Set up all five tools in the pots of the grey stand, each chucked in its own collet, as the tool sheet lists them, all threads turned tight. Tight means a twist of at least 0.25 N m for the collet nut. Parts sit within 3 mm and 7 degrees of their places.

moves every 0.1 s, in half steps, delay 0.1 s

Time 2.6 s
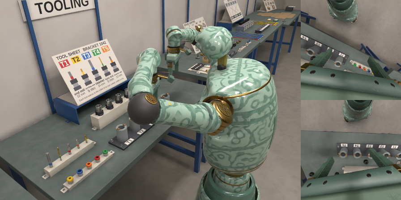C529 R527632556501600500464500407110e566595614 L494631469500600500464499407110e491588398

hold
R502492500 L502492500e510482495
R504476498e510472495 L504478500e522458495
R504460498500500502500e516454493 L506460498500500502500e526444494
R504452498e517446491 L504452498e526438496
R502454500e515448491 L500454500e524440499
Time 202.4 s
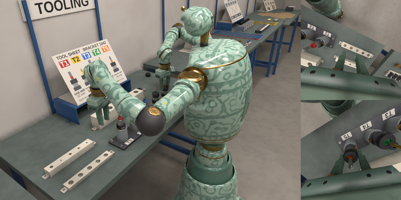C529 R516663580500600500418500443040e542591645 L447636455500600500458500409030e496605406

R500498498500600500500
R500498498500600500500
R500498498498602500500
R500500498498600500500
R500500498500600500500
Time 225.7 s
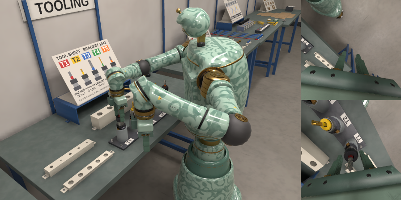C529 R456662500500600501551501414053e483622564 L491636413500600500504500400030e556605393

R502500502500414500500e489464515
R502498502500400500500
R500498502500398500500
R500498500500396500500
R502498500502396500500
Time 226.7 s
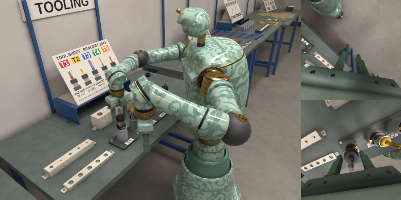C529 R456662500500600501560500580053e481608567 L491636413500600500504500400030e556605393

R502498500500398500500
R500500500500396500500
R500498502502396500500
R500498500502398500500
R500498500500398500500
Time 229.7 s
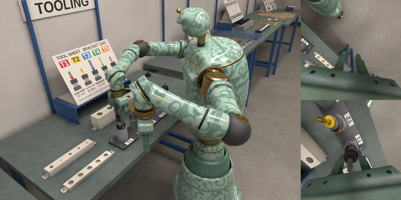C529 R456662500500600501560501420041e483595566 L491636413500600500504500400030e556605393

R500498500498586500500
R500498500498602500500
R500498500498604500500e496512504
R500498500498604500500
R500498500498602500500
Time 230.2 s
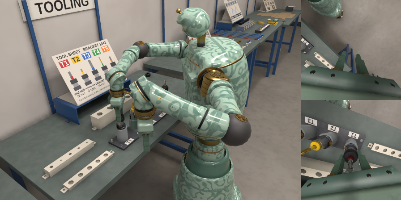C529 R456662500500600501480501402041e482597566 L491636413500600500504500400030e556605393

R500498500498602502500
R500498500498604502500
R500498500498604502500
R500498500498604502500
R500498500498602502500e496516504
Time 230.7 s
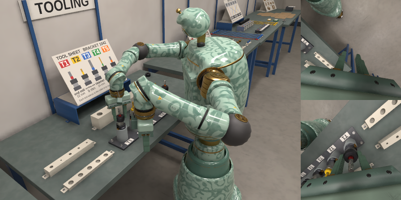C529 R456662500500600501407501464041e482598566 L491636413500600500504500400030e556605393

R500498500498604502500
R500498500498604502500
R500498500498604502500
R500498500498602502500
R500498500498604502500
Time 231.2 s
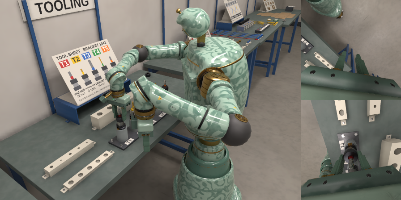C529 R457662500500600500419500559041e481602567 L491636413500600500504500400030e556605393

R498498500500604500500
R498498502500604500500
R500498502498604502500
R500498502498604502500e498520502
R500498500498604500500
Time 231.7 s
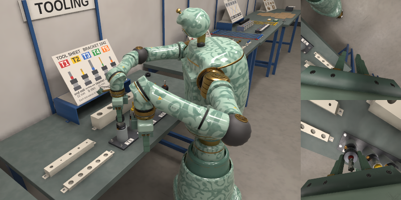C529 R456662500500600500516500599041e481606568 L491636413500600500504500400030e556605393

R500498500498604500500
R500498500498604500500
R500498500498604500500
R500498500498602500500
R500498500498604502500
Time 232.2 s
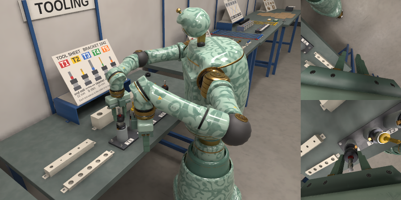C529 R456662500500600501587500549041e481609567 L491636413500600500504500400030e556605393

R500498500498604502500
R500498500498602500500
R500498500498602500500e502524498
R500498500498600502500
R500498500498588500500
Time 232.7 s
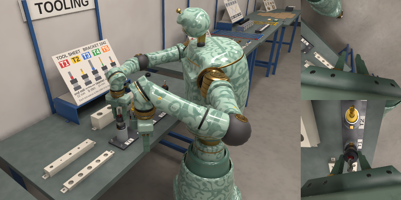C529 R456663500500600500588500453041e481614567 L491636413500600500504500400030e556605393

R500498500498574500500e506526492
R498498500500562500500
R498498500500536500500
hold
R500498500
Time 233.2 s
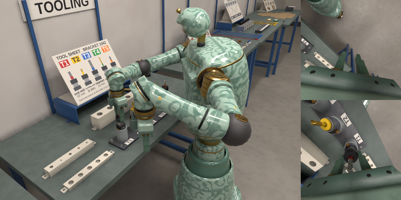C529 R456663500500600501551501414041e483622564 L491636413500600500504500400030e556605393

hold
R500498500500500500511
hold
hold
hold
R504500500500488502500
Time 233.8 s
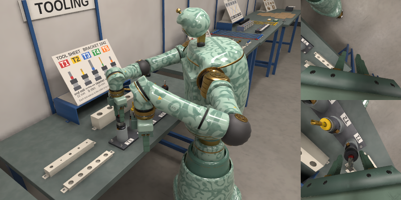C529 R456662500500600501550500414052e483622564 L491636413500600500504500400030e556605393

R504500500500450502500e493480510
R502500502500414500500
R500498502500400498500e491460513
R500498502502396500500
R500498502502396500500
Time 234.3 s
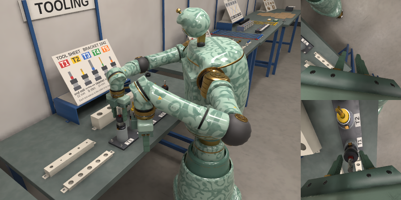C529 R456663500500600500588500453052e482616567 L491636413500600500504500400030e556605393

R502500500502396500500
R500500500500398500500
R502498500500396498500
R502498502502396500500
R500498502502398500500
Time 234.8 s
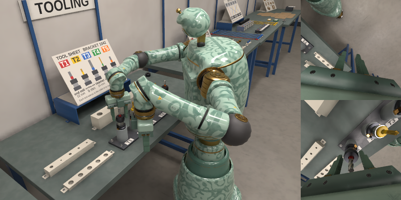C529 R456663500500600500587500550052e481610567 L491636413500600500504500400030e556605393

R500498500500396500500
R502500500500396500500
R500498502500398500500e500492502
R500498500502396500500
R502500500502398500500
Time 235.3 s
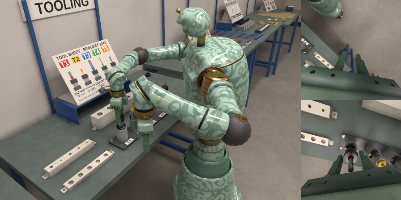C529 R456662500500600500495500600052e481605567 L491636413500600500504500400030e557605393

R502500500500398500500
R500498502500396500500
R500498502500396500500
R500498500502396500500
R500498500502396500500
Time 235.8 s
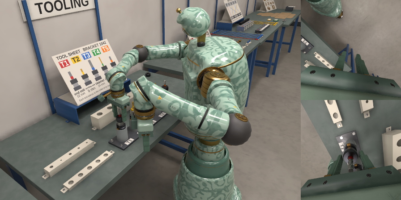C529 R456663500500600500419500558052e481602567 L491636413500600500504500400030e557605393

R502500500500398500500
R502498500500396500500
R500498502502396500500e500498500
R500498500502396498500
R500500500502398498500
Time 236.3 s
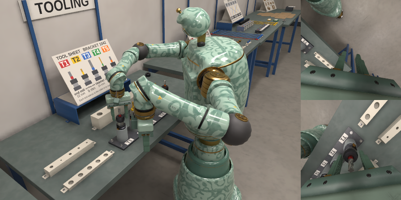C529 R456663500500600501411500453052e482599567 L491636413500600500504500400030e556605393

R502498500500396500500
R502500502500398500500
R500500502500398500500
R500500500502396500500
R502498500502396500500
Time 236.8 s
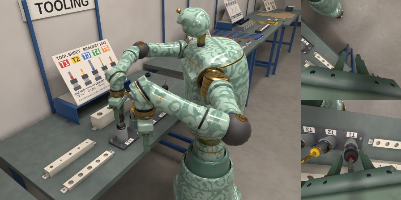C529 R456663500500600500491500400052e482596566 L491636413500600500504500400030e556605393

R502498500502396500500
R500498502502408500500
R500498502500446500500
hold
hold
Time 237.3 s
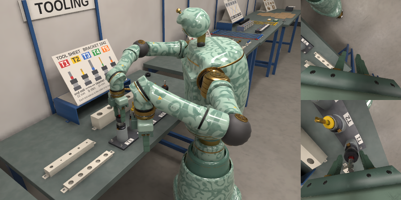C529 R456662500499600500561501420052e483595566 L491636413500600500504500400030e556605393

R502500500500500500460
R502500500500500500460
R500500500500502500460
R500498500500502500490
R500498500500510500490
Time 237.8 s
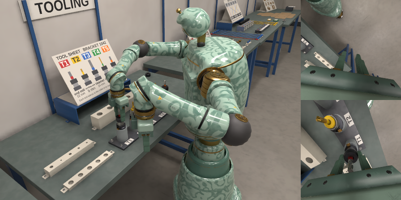C529 R457663500500600500561500421041e483595566 L491636413500600500504500400030e556605393

R500498500500548500490
R500498502498588500500
R500498502498604500500
R500498502498604500500e496512504
R500500500498604500500
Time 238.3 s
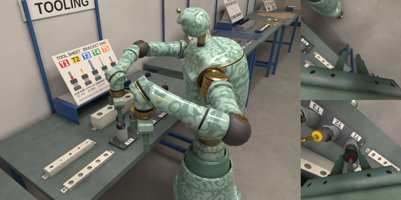C529 R457663500500600500509500400041e482596566 L491636413500600500504500400030e556605393

R500498500498606500500
R500500500498604502500
R500500500498606502500
R500498502498604500500
R500498502498604500500
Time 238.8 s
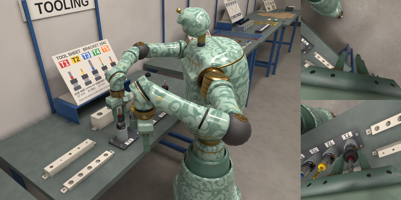C529 R457663500500600501415500448041e482599567 L491636413500600500504500400030e557605393

R500498500500606502500e498516502
R500498500500604502500
R500498500498604502500
R500498502498606502500
R500498502498606502500
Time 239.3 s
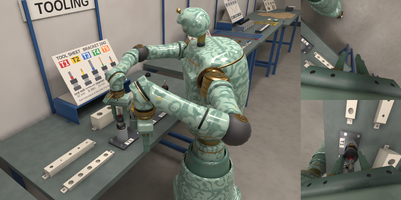C529 R456663500500600500406500535041e481602567 L491636413500600500504500400030e556605393

R500498502500604500500
R500498502500604500500
R500498502500604500500
R500498500498604500500
R500498500498604502500
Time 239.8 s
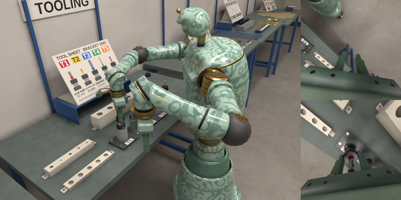C529 R456663500500600501490499600041e481605567 L491636413500600500504500400030e556605393

R500498500498604500500e500520504
R500498500498604500500
R500498500498606500500
R500498500498606502500
R500498500498604502500
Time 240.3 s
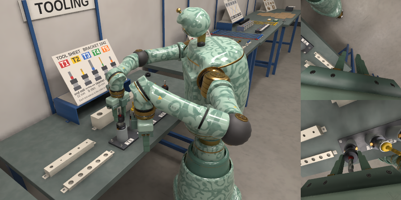C529 R456663500500600501579500561041e481610567 L491636413500600500504500400030e557605393

R500498500498604500500
R500498500498604500500
R500498500498606502500e502524498
R500498500498606502500
R500498500498602500500
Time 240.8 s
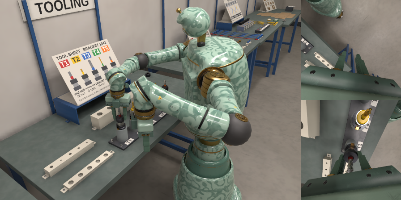C529 R457663500500600500594500465041e482615567 L491636413500600500504500400030e557605393

R500498500498588500500
R500498500498572500500
R498498500500544500500
R500498500500516500500
hold
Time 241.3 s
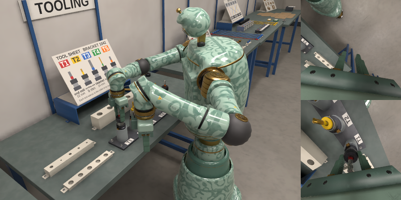C529 R457663500500600501555501416041e483621565 L491636413500600500504500400030e557605393

hold
R500498500500500500511
hold
R502500500500494500500
R502500500500462500500e494486506
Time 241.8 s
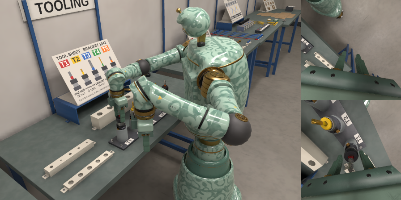C529 R456663500500600501553500415052e483621565 L491636413500600500504500400030e557605393

R502500502500426500500
R500498502500408500500
R500498502502404500500e494466508
R502498500502406500500
R502498500500406500500
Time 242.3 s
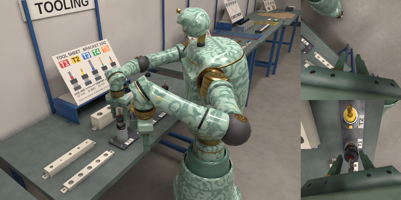C529 R456663500500600501597500475052e481614567 L491636413500600500504500400030e556605393

R500500500500406500500
R500500502500410500500
R502498502500442500500
R500498500500480500500
R500498500
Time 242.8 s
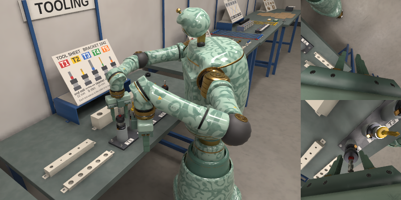C529 R456663500500600500590500544052e481611568 L491636413500600500504500400030e556605393

R500498500500500500460
R500498502500500500460
R500500500500502500460
R500500500
R500500500500504500500
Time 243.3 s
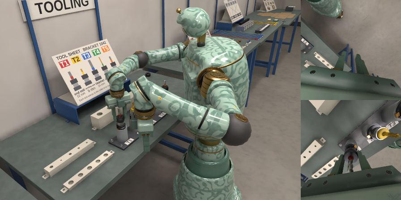C529 R456663500500600500589500545041e481611567 L491636413500600500504500400030e556605393

R500500500500530500500
R500500500500558502500
R500498500500546502500
R500498500500518500500
hold
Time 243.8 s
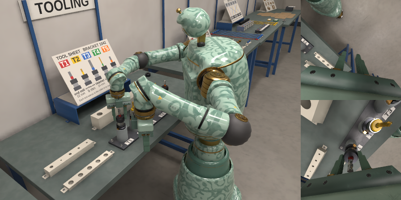C529 R456663500500600501598500518041e481612567 L491636413500600500504500400030e556605393

hold
R500498500498548500500
R500498500498594500500
R500500500498608502500
R498500500498600502512
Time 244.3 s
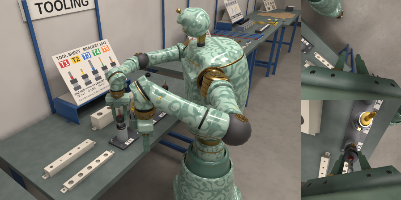C529 R457663500501600500599499483040e481613567 L491636413500600500504500400030e556605393

R498500500500562500500
R500500500500522500500
hold
R502498500500492500500
R502498500500452500500
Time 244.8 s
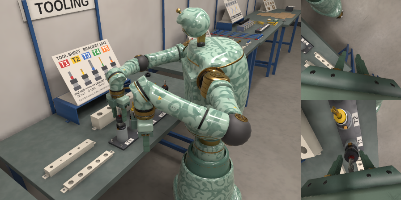C529 R456663500500600500579500439052e482616567 L491636413500600500504500400030e556605393

R502500500502412500500
R502500502502396500500
R502498502500394500500
R500498502500392500500
R500498500502402500500
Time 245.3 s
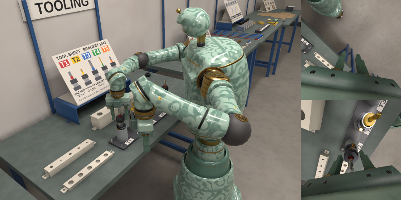C529 R456663500500600500598500521052e481610568 L491636413500600500504500400030e556605393

R500498500500440500500
R500500500500480500500
R500500502
R502498502500500500460
R502498500500500500460
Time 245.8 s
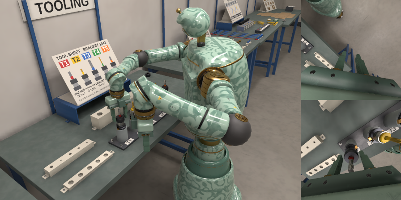C529 R456663500500600500583500555052e481609567 L491636413500600500504500400030e556605393

R500498500500500500460
R500498500500500500490
R500498500500508500490
R500498500500546502490
R500498500498588502500e500520500
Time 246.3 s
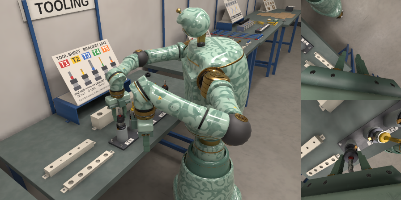C529 R456663500500600501587500549041e481609567 L491636413500600500504500400030e556605393

R500498498498606500500
R500500500498610500500
R500500500498608500500
R498500500498600502500
R498500500500562500500
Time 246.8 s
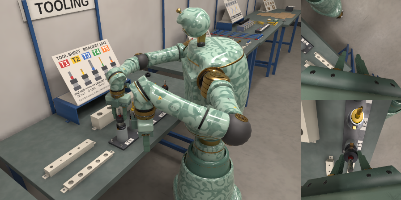C529 R457663500500600500593500464041e481614567 L491636413500600500504500400030e556605393

R498500502500522500500
hold
R500500502
R500500502500502502518
hold
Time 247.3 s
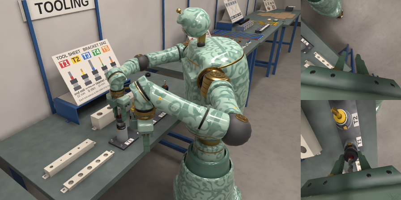C529 R456663499500600500580500440040e482615567 L491636413500600500504500400030e556605393

hold
hold
R502496500
R502474500500498500500
R502448504500494500506
